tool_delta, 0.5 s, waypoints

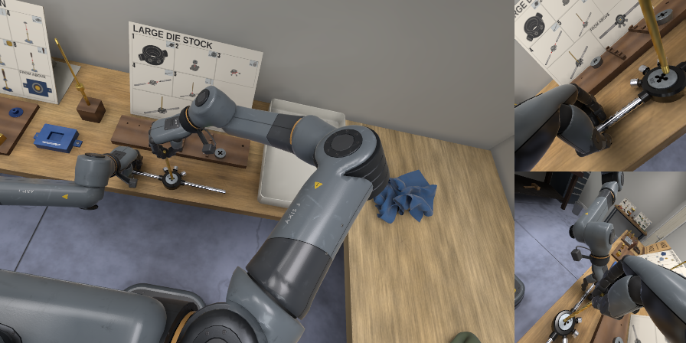R -124 690 402, -7 100 0, -100 -7 -5, 0, tips 18 42 122, 24 54 124, 6 52 124, -13 42 56. L -248 866 427, 0 100 -1, -18 -1 -98, 23, tips 17 -27 124, 25 -67 124, 6 -66 125, -13 -40 67. Base. Camera 882, 16 87 47, 98 -18 0

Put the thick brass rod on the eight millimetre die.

R498498505499499500500t500508497i500496498m500497498r500500500 L500500501500500500499t500500500i500500500m500499500r500500499 B500500500
